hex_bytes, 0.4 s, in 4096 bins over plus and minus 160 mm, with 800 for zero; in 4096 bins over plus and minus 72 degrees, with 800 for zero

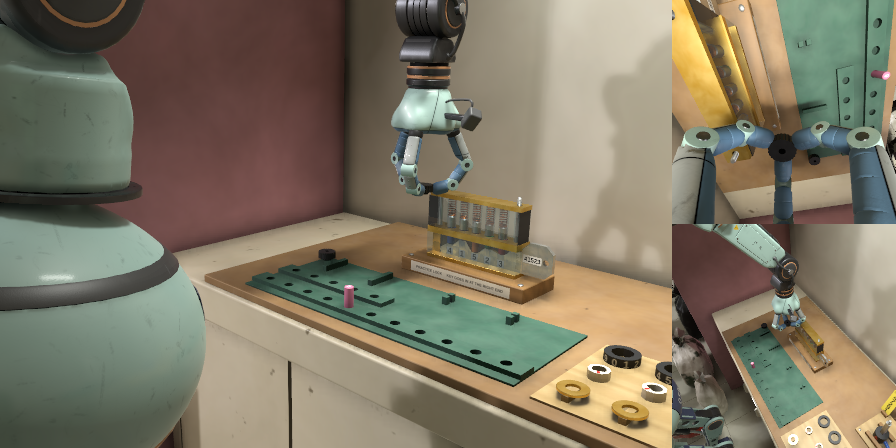R 125 215 963, -1 100 -1, -100 -1 -5, 21, tips 0 -20 132, 15 9 131, -16 8 132. Base. Camera 341, 0 26 97, 100 -1 0

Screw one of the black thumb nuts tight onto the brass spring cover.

65266D6E78078024AAF5A800800800800800800800800800800800800
